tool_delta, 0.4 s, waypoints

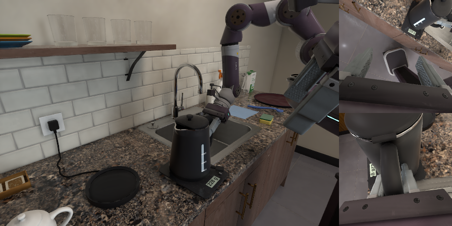R 137 344 658, -56 62 -55, -70 0 71, 28. L 205 103 288, -26 91 32, 46 -17 87, 94. Camera 489, 0 37 93, 100 0 0

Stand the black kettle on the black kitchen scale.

R499499501500501500527 L499500500500500500500
